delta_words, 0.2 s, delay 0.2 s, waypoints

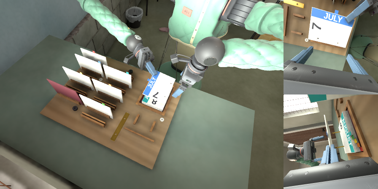R 74 590 485, 46 9 -88, -10 99 5, 3. L 175 551 399, -22 97 10, 41 0 91, 110. Base. Camera 1530, 2 85 53, 100 -2 0

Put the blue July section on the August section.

R left 1 down 3 tipaway 0 close 3 L left 1 tipaway 0 B500500500
